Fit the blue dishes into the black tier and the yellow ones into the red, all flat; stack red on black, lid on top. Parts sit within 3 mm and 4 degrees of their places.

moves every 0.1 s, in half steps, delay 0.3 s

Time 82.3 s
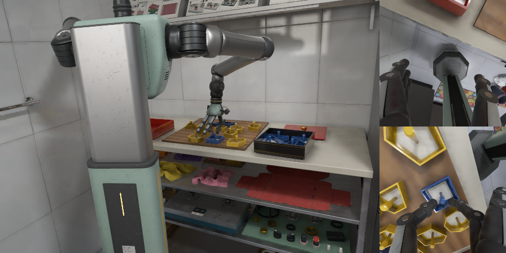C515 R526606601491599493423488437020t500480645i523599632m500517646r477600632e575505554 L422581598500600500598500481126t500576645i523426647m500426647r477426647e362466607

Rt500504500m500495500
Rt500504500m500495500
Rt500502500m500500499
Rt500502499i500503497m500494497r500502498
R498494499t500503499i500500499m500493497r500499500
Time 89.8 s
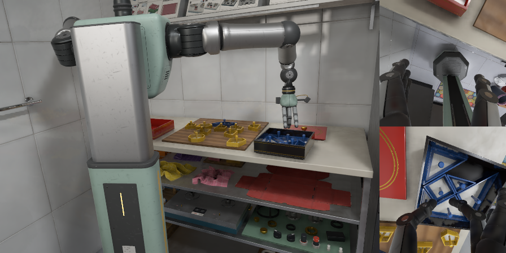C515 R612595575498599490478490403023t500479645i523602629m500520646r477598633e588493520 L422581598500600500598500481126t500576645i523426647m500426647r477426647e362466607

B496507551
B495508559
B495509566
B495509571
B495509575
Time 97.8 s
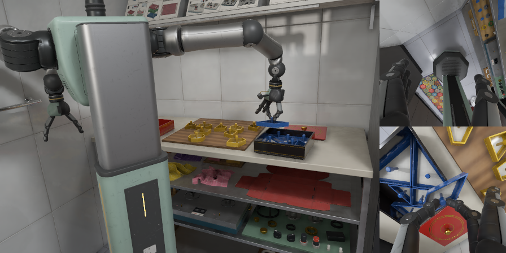C515 R597589582496599511468489594010t500486645i523591638m500513646r477590639e555491522 L351582553500600500587500549126t500576645i523426647m500426647r477426647e300466521

R532496439500566500500
R532498439502566501500e491500471
R532498439503568499500e491496471
R531498437501568498500e492500474
R531498439500566500500e494490487 Le502500501
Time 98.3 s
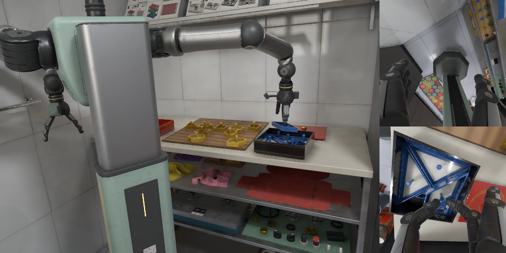C515 R606589568502599512525488596010t500486645i523591638m500513646r477590639e553492514 L351581553500600500587500549126t500576645i523426647m500426647r477426647e300466521

R532502441500564500500e499478497
R527506450501550498500e498486499
R521510461501532498500
R510508478
R503500492500504500500
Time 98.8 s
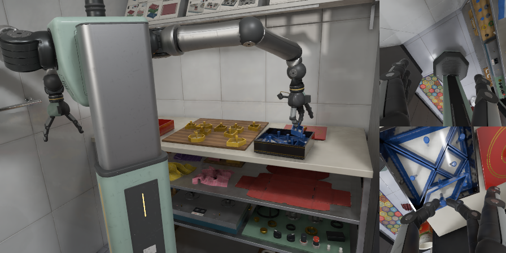C515 R615589552509599508576488564010t500486645i523591638m500513646r477590639e552489509 L352581553500600500587500549126t500576645i523426647m500426647r477426647e300466522

hold
R498498499
hold
R499498497
R497496497
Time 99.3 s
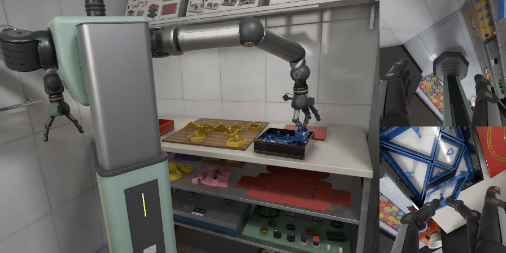C515 R617591548510599507582488556010t500486645i523591638m500513646r477590639e551490508 L352581553500600500587500549126t500576645i523426647m500426647r477426647e300466522

R493496495501498503500e501486504
R489500494e501480504
R489504494501498503500e500488500
R493516495
R497532497
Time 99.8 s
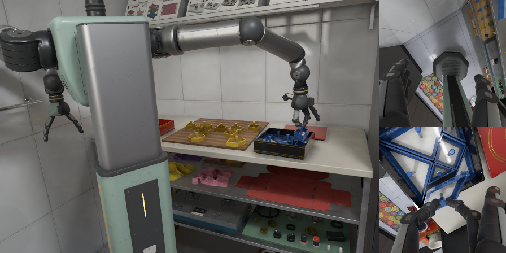C515 R616591548508599508582489556010t500486645i523591638m500513646r477590639e551488509 L352581553500600500587500549126t500576645i523426647m500426647r477426647e300466522

R501540496
R505542493
R505530493
R500512494
hold
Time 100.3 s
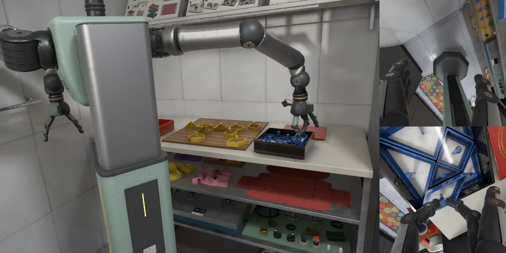C515 R615599547507599508582489557010t500486645i523591638m500513646r477590639e552491510 L352581553500600500587500549126t500576645i523426647m500426647r477426647e300466522

hold
hold
R500502500
R500506500498500499500
R498514499
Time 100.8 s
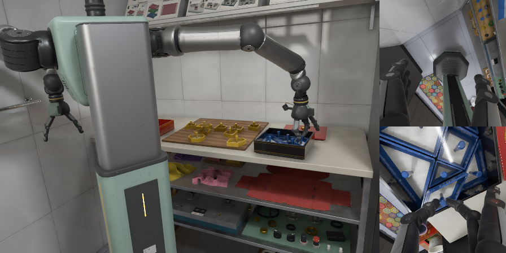C515 R616602546508599508582489557010t500486645i523591638m500513646r477590639e552494510 L351581553500600500587500549126t500576645i523426647m500426647r477426647e300466522

R499522497
R499524497
R500520500
R498510499
hold
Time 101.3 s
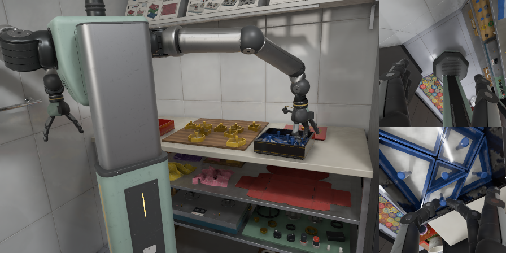C515 R616607546508599507582490557010t500486645i523591638m500513646r477590639e553497512 L352581553500600500587500549126t500576645i523426647m500426647r477426647e300466522

hold
hold
R501500498
R501502498t500503499i500503498m500496499r500499500
R500502500t500501500i500501499m500499500r500499500
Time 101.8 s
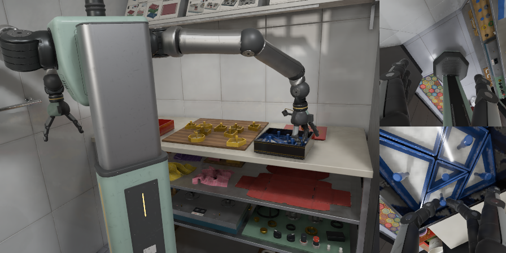C515 R616609547508599507581490557010t500486645i523591638m500513646r477590639e553498512 L351581553500600500587500549126t500576645i523426647m500426647r477426647e300466522

Rt500499500i500499500m500501500r500501500
R499496497i500499501
R499492497t500499500
R499474497t500499500m500501500r500499500
R497454501t500497500m500503500r500501499
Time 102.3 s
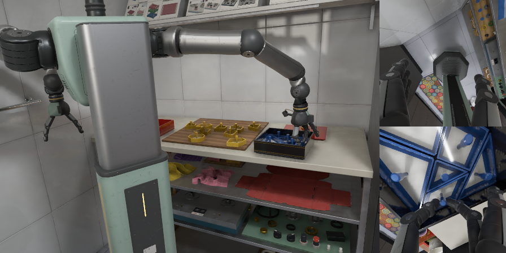C515 R616609547508599507582490557012t500485645i523591638m500515647r477591639e553499513 L352581553500600500587500549126t500576645i523426647m500426647r477426647e300466522

R491442520501494498500t500494500i500504497m500505500r500504497
R482442544499486496500i500507494
R473460575498480495500i500507494r500512491
R468482601498476495500i500507494
R464494617498474493500i500506495r500506495
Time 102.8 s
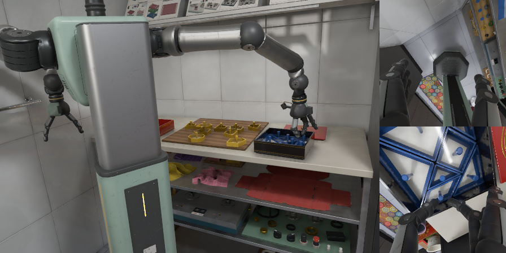C515 R614597552509599507578488561021t500480645i523594636m500519647r477590639e552490511 L351581553500600500587500549126t500576645i523426647m500426647r477426647e300466522

R462498618498474493500r500504496
R460498615496472492500r500504497
R460498615496472492500
R462498618496472492500
R462500618496472492500
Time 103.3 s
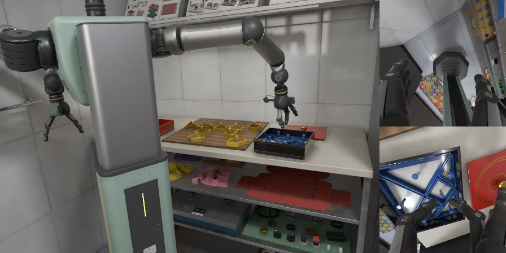C515 R606595579513599508562486577024t500479645i523602630m500520647r477599632e555488520 L352581554500600500587500549126t500576645i523426647m500426647r477426647e300466522

R462500616496474492500
R462498616496474492500
R463498614496474492500
R462502610496474494500
R467506597496476494500
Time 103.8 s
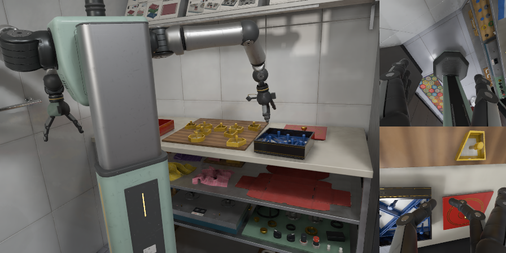C515 R595595615519598508537485592024t500479645i523602629m500520647r477602629e556489549 L351581554500600500587500549126t500576645i523426647m500426647r477426647e300466522

R472512583496480494500
R480520555498488495500
R489526530
R496516511
hold
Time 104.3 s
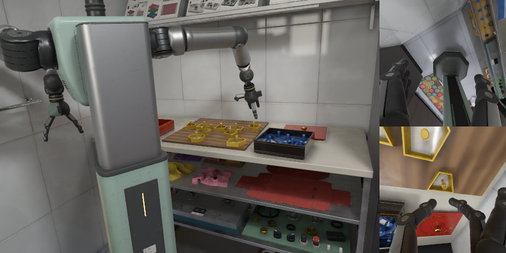C515 R587597639522597508518488598024t500479645i523602629m500520647r477602629e551491569 L351582554500600500587500549126t500576645i523426647m500426647r477426647e300466522

hold
hold
R498508495
R496520492
R496522492
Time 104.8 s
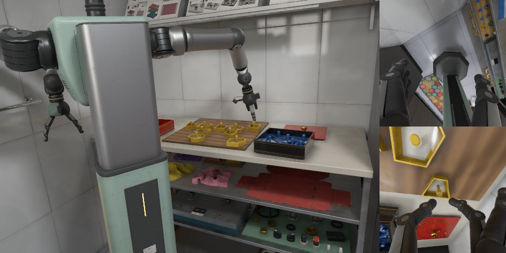C515 R586601642523597508517488598024t500479645i523602629m500520647r477602629e549493575 L351581553500600500587500549126t500576645i523426647m500426647r477426647e300466521

R498520495t500502500m500498500
R498518495t500504499i500499501m500494498r500499501
R499514497t500502500i500501500m500498500r500501500
R499506496t500504500m500496500
Rt500505500m500496500
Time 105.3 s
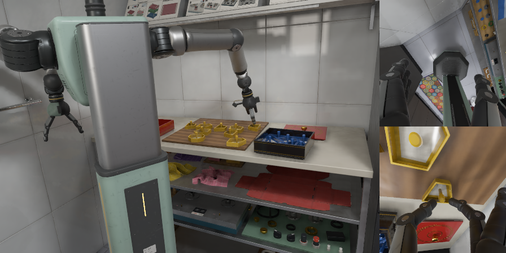C515 R585606641523597508517488598022t500479645i523602629m500519647r477602629e548494576 L351581554500600500587500549126t500576645i523426647m500426647r477426647e300466521

Rt500505500m500495500
Rt500505500m500495500
Rt500501500m500499500
Rt500503499i500499500m500495498r500499500
Rt500503498i500497502m500494497r500497503
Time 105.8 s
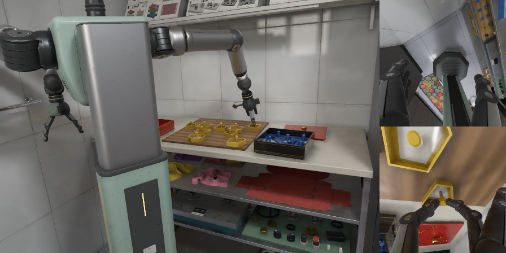C515 R585608641523597508517487598011t500485645i523602630m500514647r477602630e547494577 L351581554500600500587500549126t500576645i523426647m500426647r477426647e300466521

R501494498t500505498i500496503m500493497r500496503
R499474497i500498502r500497502
R499450497m500494498r500497502
R497430497i500501499r500495504
R489420500500496500500r500494504e513492469
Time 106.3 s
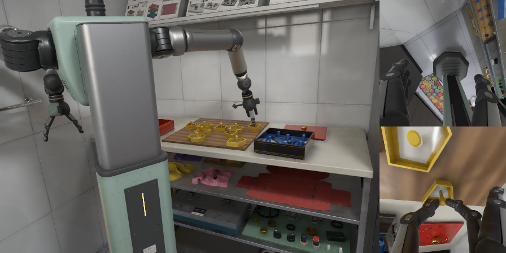C515 R586607641523597508517488598010t500485645i523594636m500513646r477597634e547494577 L351581554500600500587500549126t500576645i523426647m500426647r477426647e300466521

R456436510500484500500
R418458521500474500500
R394478530500468500500r500498501
R381492534498464499500
R375498534498462499500
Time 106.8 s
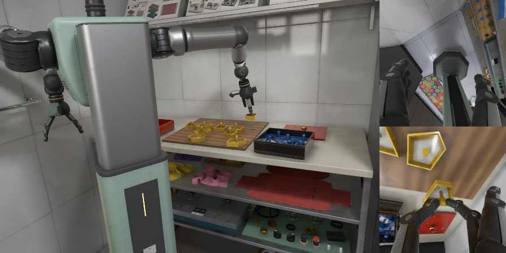C515 R576589643522597511506487599010t500485645i523591638m500513646r477590639e551491568 L352581553500600500587500549126t500576645i523426647m500426647r477426647e300466521

R375498534499462502500
R376498532499462502500
R375498534500462500500
R375500534500462500500
R377498534499462502500
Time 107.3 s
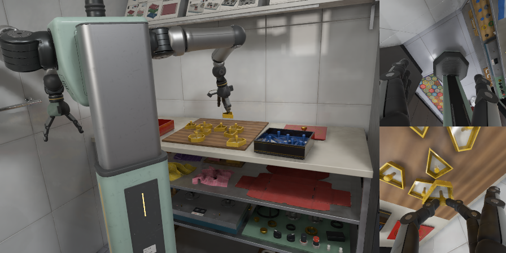C515 R546589652518597517475488596010t500485645i523591638m500513646r477589639e550491572 L351581554500600500587500549126t500576645i523426647m500426647r477426647e300466521

R378498532499462502500
R378498532501462503500
R378498532502462501500
R378498532500462500500
R376498532500462500500e441510568
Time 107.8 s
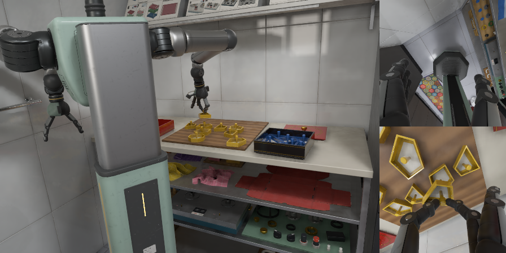C515 R509589663509597522439488578010t500485645i523591638m500513646r477589639e540494589 L351581554500600500587500549126t500576645i523426647m500426647r477426647e300466521

R375498534500462500500e436504566
R376496536502462501500
R380498533500462500500
R380498531500462500500
R383498530502464501500
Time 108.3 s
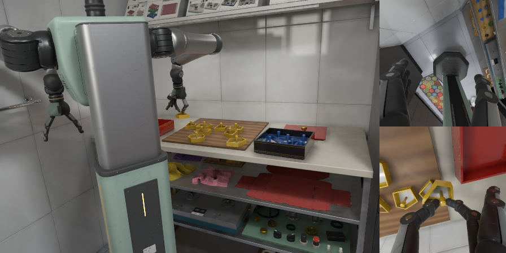C515 R478589671502597524417488554010t500485645i523591638m500513646r477589639e528497603 L351581554500600500587500549126t500576645i523426647m500426647r477426647e300466522

R392500527502466501500
R404502525500470500500
R430508517500480500500
R455512512501490503500
R480508503
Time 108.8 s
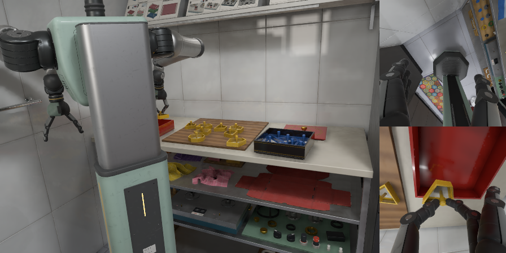C515 R447590680494597523403488523010t500485645i523591638m500513646r477589639e507499617 L351581554500600500587500549126t500576645i523426647m500426647r477426647e300466522

hold
hold
hold
R502498501503502499500
R505498504503502497500
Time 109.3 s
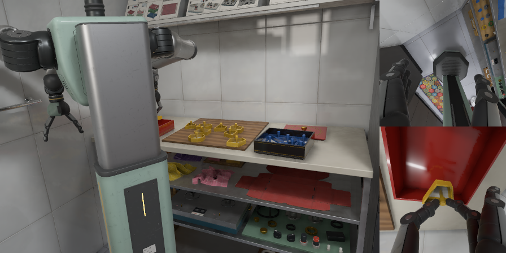C515 R438592683491597523402487517010t500485645i523591638m500513646r477589639e498501620 L352581553500600500587500549126t500576645i523426647m500426647r477426647e300466522

R507500505504502495500
R505502504505502498500
R504512499e492500504
R503522499
R502530501
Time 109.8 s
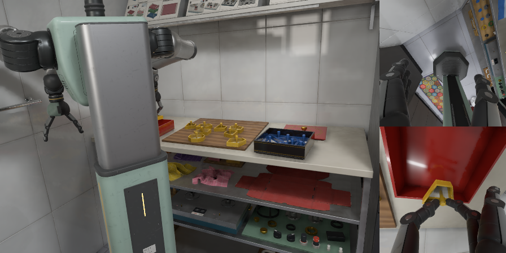C515 R439592684494597525402489518010t500485645i523591638m500513646r477589639e497501620 L351581554500600500587500549126t500576645i523426647m500426647r477426647e300466522

R503536503
R504538501
R501532498
R499526496
R501520498
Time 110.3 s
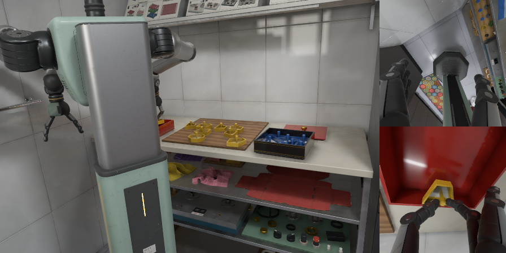C515 R440601685494596526402489518010t500485645i523591638m500513646r477589639e496504620 L351581554500600500587500549126t500576645i523426647m500426647r477426647e300466522

R501512498
hold
hold
hold
R499494497
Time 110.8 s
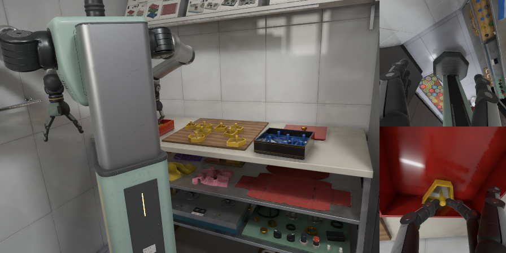C515 R440607686494596526402489518010t500485645i523591638m500513646r477589639e494507620 L351581554500600500587500549126t500576645i523426647m500426647r477426647e300466522

hold
R499496497
R499500497t500503499i500503498m500495498
Rt500501500i500501499m500498500
R499500497t500499500i500499500m500501500
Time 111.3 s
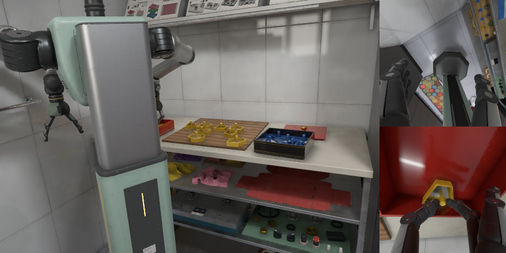C515 R440607686494596526402489518010t500485645i523591638m500513646r477589639e494507620 L351581554500600500587500549126t500576645i523426647m500426647r477426647e300466522

R499496497i500499501
R501490496t500499500m500501500
R501472498t500499500m500501500
R506452496t500497500m500503500
R530444487496494499500t500495500i500504497m500505500r500505497
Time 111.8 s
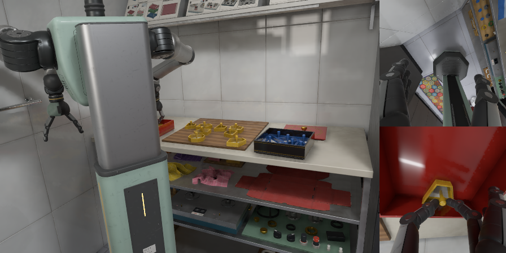C515 R440607686494596526402489518012t500484645i523591638m500514647r477589639e494507620 L351581554500600500587500549126t500576645i523426647m500426647r477426647e300466522

R561452477492486497500i500507494r500509494
R592468469491480497500i500507494r500510493
R615486463489476496500t500498500i500507494r500508494
R622496461486474497500i500506495m500501500r500505495
R625496460485474499500r500503497
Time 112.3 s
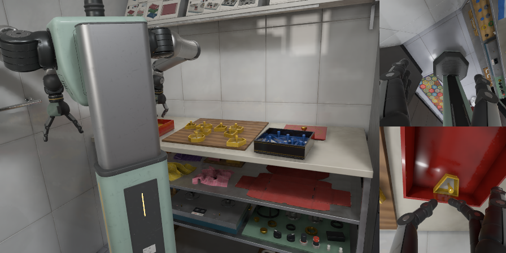C515 R453595682493597521401491509022t500480645i523596634m500519647r477596634e507501617 L351582553500600500587500549126t500576645i523426647m500426647r477426647e300466522

R625496460487474500500r500502498
R623496459487474500500r500502498
R623498459487474500500
R619500460489474500500r500504496
R607506464489476500500r500504496
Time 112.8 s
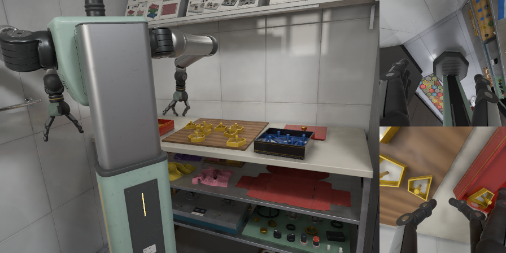C515 R487595671490599507401492485024t500478645i523602630m500520647r477599632e525498605 L351581554500600500587500549126t500576645i523426647m500426647r477426647e300466522

R589512471491480501500
R561522479494488500500
R535528485
R513518492
R504504495r500504496
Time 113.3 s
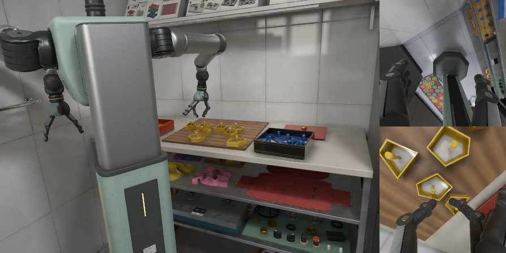C515 R512597663489599497406488468024t500478645i523602629m500520647r477598633e532497599 L352581554500600500587500549126t500576645i523426647m500426647r477426647e300466521

hold
hold
R501512503
R502524505499500502500t500502500m500498500e481504517
R501526503t500504499i500499501m500494498r500504497
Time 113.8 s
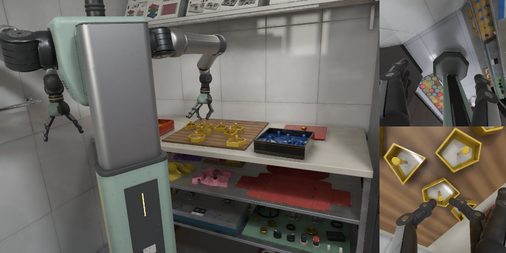C515 R515601662489599496406489467024t500478645i523602629m500520647r477598633e532498599 L351581554500600500587500549126t500576645i523426647m500426647r477426647e300466521

R500520500t500502500i500501500m500498500r500505496
R500512494t500504500m500496500
Rt500505500m500496501
Rt500505500m500495500
Rt500505500m500495500
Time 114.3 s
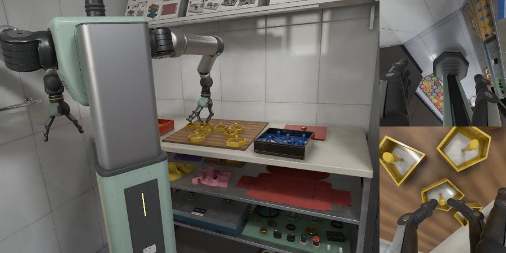C515 R516607663488599495406488467018t500481645i523603629m500517646r477601630e529499601 L351582554500600500587500549126t500576645i523426647m500426647r477426647e300466521

Rt500501500m500497500
Rt500503499i500499500m500495498r500500499
Rt500504498i500497502m500494497r500497502
R499494497t500506498i500496503m500493497r500496503
R501476498i500498502r500498502
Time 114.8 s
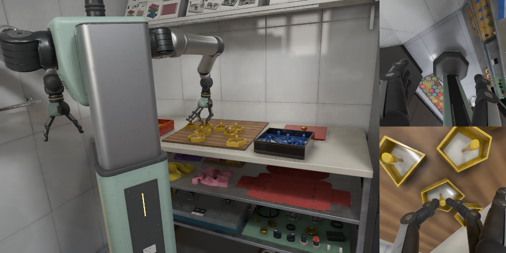C515 R516607663488599496406488467011t500484646i523602630m500513647r477602630e529499601 L351581554500600500587500549126t500576645i523426647m500426647r477426647e300466521

R501452498
R497432497i500501499r500501499
R489422500501506498500
R456436510500524500500
R418458521500542500500
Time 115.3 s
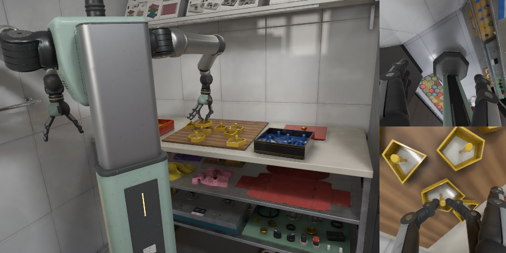C515 R515598663488599496406488467009t500485645i523594636m500512647r477595636e532497599 L351581554500600500587500549126t500576645i523426647m500426647r477426647e300466521

R394478528500552500500
R385490531500556500500
R380498531500560500500
R380498531500560500500
R378496531501560503500e432504552
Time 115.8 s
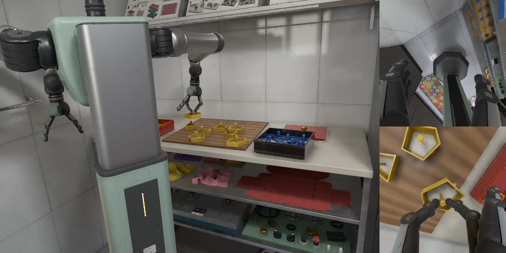C515 R494589670488599501401488505009t500485645i523591638m500512647r477592638e527496603 L351582554500600500587500549126t500576645i523426647m500426647r477426647e300466521

R380498531501560503500
R378498532502562501500
R378500531500560500500
R378496531500560500500
R385496529500558500500
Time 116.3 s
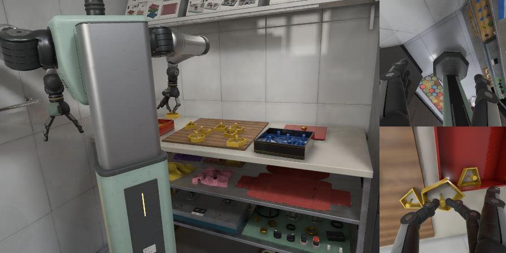C515 R461589679490599507419488558009t500485645i523591638m500512647r477592638e508498616 L351581554500600500587500549126t500576645i523426647m500426647r477426647e300465522

R393498525502552501500
R407500522502546501500
R430506517503534499500
R456508510503520499500
R480504503500508500500
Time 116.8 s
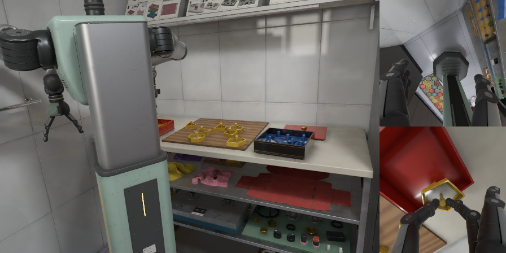C515 R431589687495599511459488590009t500485645i523591638m500512647r477592638e479502624 L351582554500600500587500549126t500576645i523426647m500426647r477426647e300465522

hold
R501496496502500501500
R501498496
hold
hold
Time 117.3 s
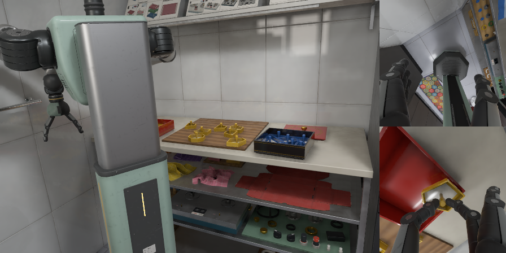C515 R425591689496599511467488594009t500485645i523591638m500512647r477592638e470503624 L351581554500600500587500549126t500576645i523426647m500426647r477426647e300465522

R499500496500502500500
R499506496498502499500
R499516496
R499524496
R500532500
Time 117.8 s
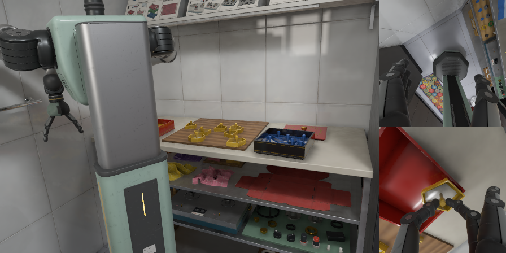C515 R425591689496599512468488594009t500485645i523591638m500512647r477592638e471503624 L351581554500600500587500549126t500576645i523426647m500426647r477426647e300465522

R497536503
R498536499
R499532497
R503528499
R504520501
